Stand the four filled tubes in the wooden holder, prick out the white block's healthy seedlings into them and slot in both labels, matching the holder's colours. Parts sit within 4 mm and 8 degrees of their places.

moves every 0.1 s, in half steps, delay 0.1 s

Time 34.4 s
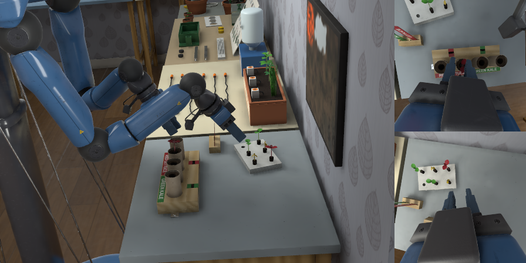C527 R520681596554582519535498406027e415661563 L470676608550585485473500404025e388667661

R535528602498464494500 L511480602
R535528600500464494500 L511490600502500502500
R535528600500464494500 L509498590
R537528600500466494500 L506508562502500502500
R535528600500466496500 L504516534
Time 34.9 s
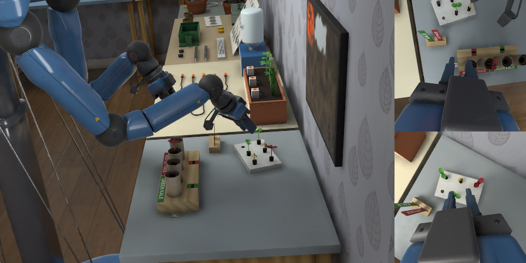C527 R529689624549580534564494423027e427655572 L472673634548586486472500404028e382667664

R533528594500470496500 L502512514
R531524584500474496500
R522516562500482496500
R512508538500488498500
R504504516
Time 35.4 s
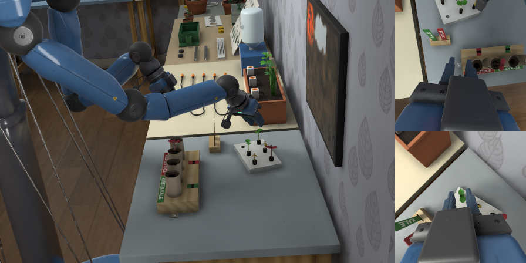C527 R537696646542579544579491440027e441642583 L473675636548587486472500404028e380667664

R502500504
R500500500
hold
hold
R502502498
R504504496502502498500
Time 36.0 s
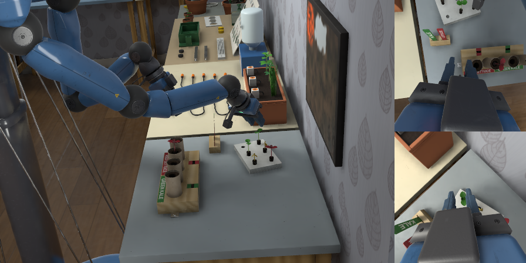C527 R538696647541579545580492441027e443640584 L473675636548587486472500404028e380667664

R506508496
R504516496
R504522496
R502528498
R502528500
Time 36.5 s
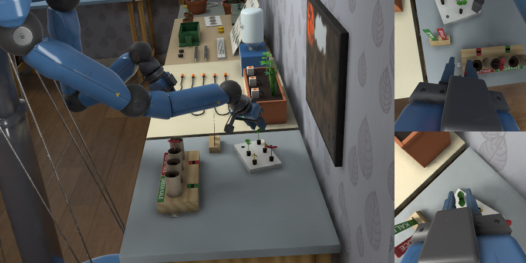C527 R539701646543578545580491440027e443639584 L473675636548587486472500404028e380667664

R502524498
R502518498
R500510498
R500502500
R500500500
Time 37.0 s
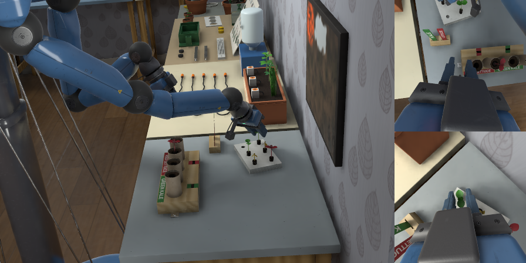C527 R539706646543578545580491440027e446637585 L473675636548587486472500404028e380667664

hold
R500500500500500500485
hold
hold
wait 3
R500496500
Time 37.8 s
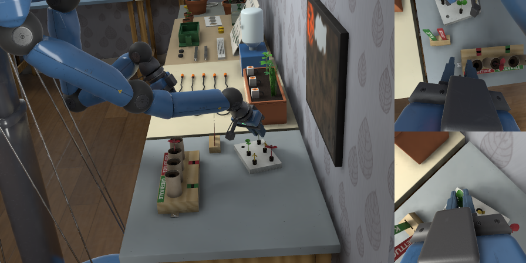C527 R539706646543578545580491440016e446637585 L473675636548587486472500404028e380667664

R500484500
R498470500
R496450496
R490436488 L500500500
R476432470 L512502506
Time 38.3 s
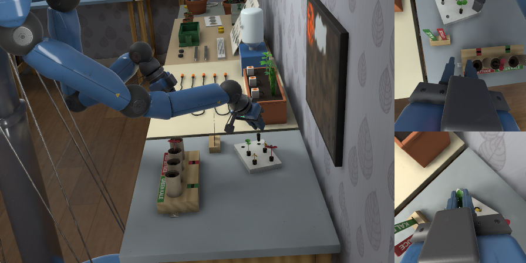C527 R539697645543578546580491440015e443640584 L473675636548587486472500404028e380667664

R460438452500498500500 L528504514
R446450438 L554510524
R436460430500496500500 L578518529500498502500
R430470426500496500500 L594522527
R426476426500496500500 L602524519502500502500
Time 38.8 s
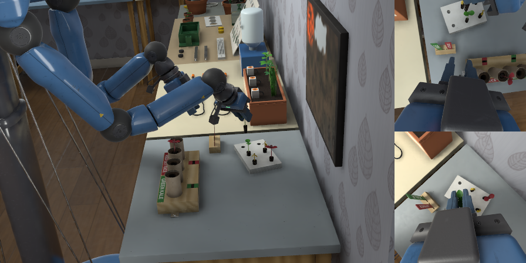C527 R525682630542578546581491442015e430653574 L487678642547587486473500404028e389667662

R424482429500496500500 L604526507502500502500
R422484429500496500500 L602526495
R418486431502496502500 L600526483500498502500
R416488433502496502500 L600526471
R416492435500494500500 L596526457502498502500
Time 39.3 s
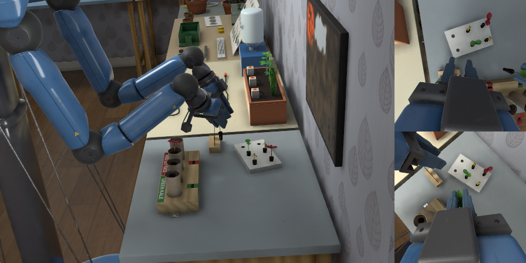C527 R503677610541578548582491444015e411663563 L515686642545588487474500404028e413663659

R414494435 L592528445
R412496439500496500500 L584526435500500502500
R410500441500496500500 L576524427500500502500
R412504447500496500500 L565522422
R420506455 L554518424500498500500
